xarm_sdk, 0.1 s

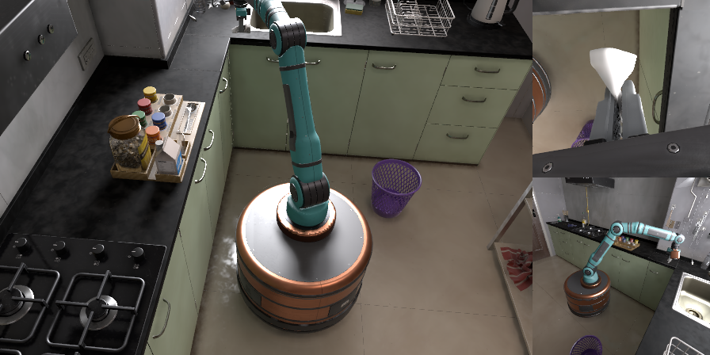R 800 421 907, -1 0 -100, 97 25 -1, 4. Base. Camera -1121 21 1953, 68 9 -73, 15 -99 2
arm.set_servo_cartesian([799.8, 421.2, 906.7, -179.6, 0.2, 104.2])
arm.set_gripper_position(34)
base.move(0.0, 0.0, 0.0)

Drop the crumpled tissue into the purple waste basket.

arm.set_servo_cartesian([779.1, 345.4, 907.3, -179.8, 0.7, 104.2])
arm.set_gripper_position(45)
base.move(0.0, 0.1, 0.0)
